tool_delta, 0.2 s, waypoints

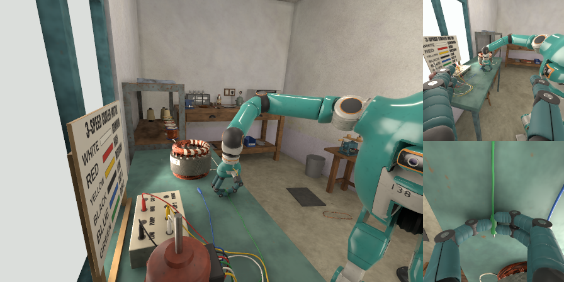R 68 403 635, -4 99 11, -95 0 -32, 4, tips 0 -11 129, 12 9 130, -12 10 130. L 421 99 156, -50 7 86, 87 3 50, 126, tips 0 75 145, 12 -74 147, -12 -74 147. Camera 405, 1 29 96, 100 -3 0

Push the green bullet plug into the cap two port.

R499506474489502501496t500514491i500489494m500488493 L500500500
